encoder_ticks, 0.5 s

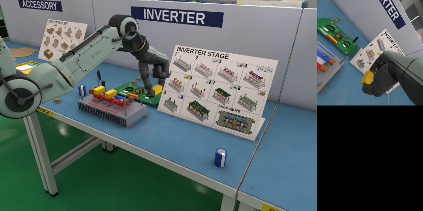R joints 14 8 108 -2 -77 -16, 605 -138 167, 0 -21 -98, 100 -4 1, 27, tips 19 23 149, 20 85 150, 8 54 76, -13 52 67. Torso joints 763. Base. Camera -74 -586 517, 74 48 -46, 54 -84 0
2211,2135,3278,2021,1174,1862,27,19,23,149,20,85,150,8,54,76,-13,52,67,763,0,0,2048

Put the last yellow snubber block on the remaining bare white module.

2003,2090,3295,1902,1174,2041,12,20,38,146,22,71,147,8,53,76,-13,52,67,763,0,0,2048
